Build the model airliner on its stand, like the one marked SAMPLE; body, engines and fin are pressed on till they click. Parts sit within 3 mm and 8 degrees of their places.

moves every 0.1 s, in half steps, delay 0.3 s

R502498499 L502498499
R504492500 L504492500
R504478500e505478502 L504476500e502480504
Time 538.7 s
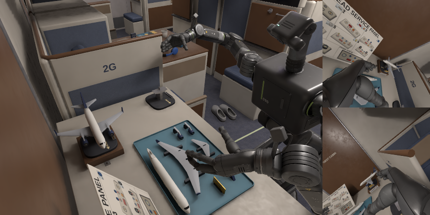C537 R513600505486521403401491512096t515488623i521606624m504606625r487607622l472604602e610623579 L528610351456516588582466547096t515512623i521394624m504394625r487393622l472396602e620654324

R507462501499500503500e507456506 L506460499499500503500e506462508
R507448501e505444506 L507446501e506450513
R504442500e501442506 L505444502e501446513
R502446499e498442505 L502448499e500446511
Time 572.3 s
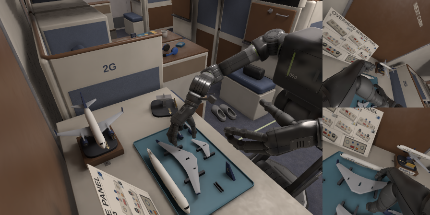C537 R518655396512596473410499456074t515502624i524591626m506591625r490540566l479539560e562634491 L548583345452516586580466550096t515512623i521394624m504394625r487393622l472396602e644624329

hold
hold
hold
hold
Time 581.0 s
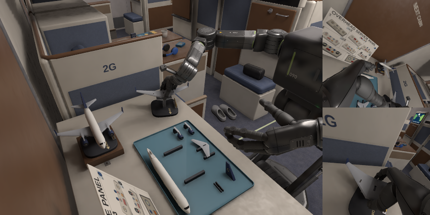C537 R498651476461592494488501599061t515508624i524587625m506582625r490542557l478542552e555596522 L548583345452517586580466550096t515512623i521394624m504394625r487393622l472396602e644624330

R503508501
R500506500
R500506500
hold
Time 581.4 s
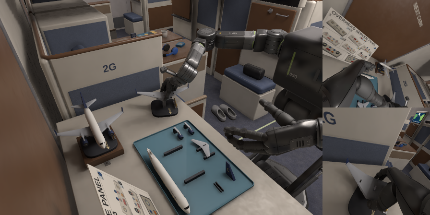C537 R499653476461592494488501599061t515508624i524586625m506582625r490542557l478542552e555597522 L548583345452517586580466550096t515512623i521394624m504394625r487393622l472396602e644624330

hold
hold
Rt500504500i500497500
Rt501500500i500499500m500499500
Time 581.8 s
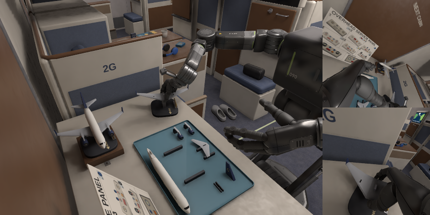C537 R498655476461592494488501599061t515508624i524586625m506582625r490542557l478542552e555598522 L548583345452517586580466550096t515512623i521394624m504394625r487393622l472396602e644624330

R503498501t500499500i500501500m500501500
Rt500498500i500502500m500502500
Rt500498500i500503500m500503500
Rt500497500i500503500m500504500
Rt500496500i500503500m500508500r500498502l500500502
Ri500501500r500499504l501497503
Rl501498504
Rr500500502l500499502
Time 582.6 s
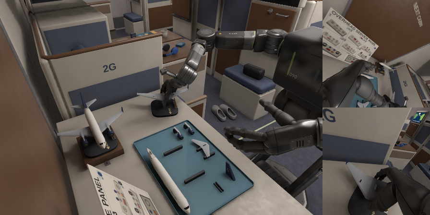C537 R499655476461592494488501599067t515505624i524590625m506585625r490542557l478542552e555598522 L548583345452517586580466550096t515512623i521394624m504394625r487393622l472396602e644624330

R501492502r500500502l500500502
R503484501r500500502
R503474501l501500502
R503468501r500500502
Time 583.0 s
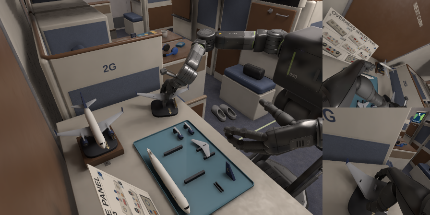C537 R499655476461592494488501599074t515502624i524591625m506591625r490541561l478539556e555598522 L548583345452517586580466550096t515512623i521394624m504394625r487393622l472396602e644624330

R501460506r500500502l500500502
R499452516r500500502l500500502
R499450522
R499460522r500499501
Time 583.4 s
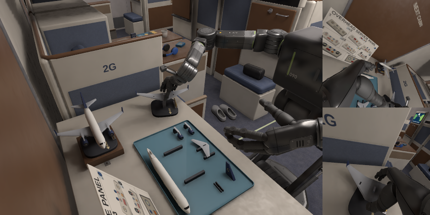C537 R499650476461592494488501599074t515502624i524591625m506591625r490541563l479539558e555596523 L548583345452517586580466550096t515512623i521394624m504394625r487393622l472396602e644624330

R499472518
hold
hold
hold
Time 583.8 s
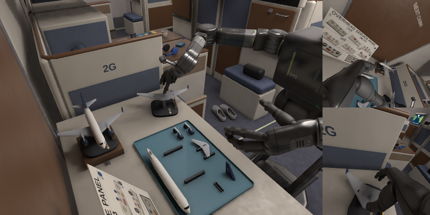C537 R498641480461592494488502599074t515502624i524591625m506591625r490541565l478539559e557592526 L548582345452517586580466550096t515512623i521394624m504394625r487393622l472396602e644624330

hold
R504496474501488502500t500503500i500497500m500497500
R504496446502476504500t500508500i500492500m500492500
R504496421504466505500t500512500i500488500m500488500
